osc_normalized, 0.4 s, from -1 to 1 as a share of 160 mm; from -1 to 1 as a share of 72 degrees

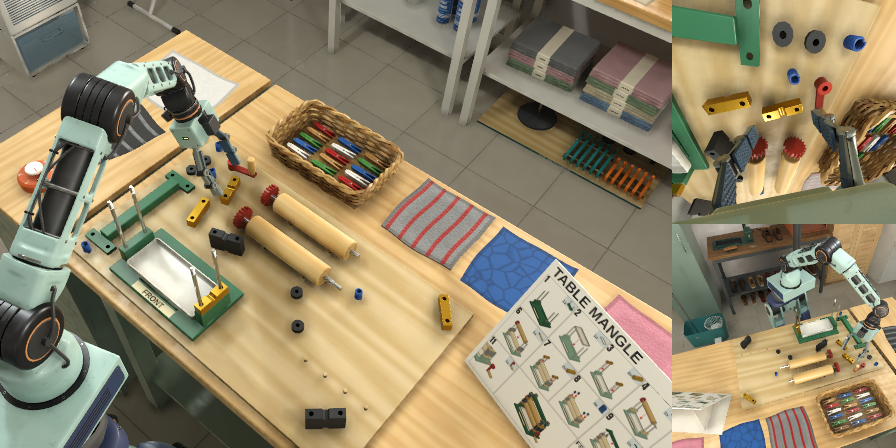R 630 -22 80, 2 -37 -93, 100 7 0, 92. Base. Camera -270 -619 1253, 58 20 -79, 37 -93 3

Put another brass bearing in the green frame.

[0.004, -0.014, -0.198, 0.000, 0.000, 0.000, -0.34, 0.000, 0.000, 0.000]
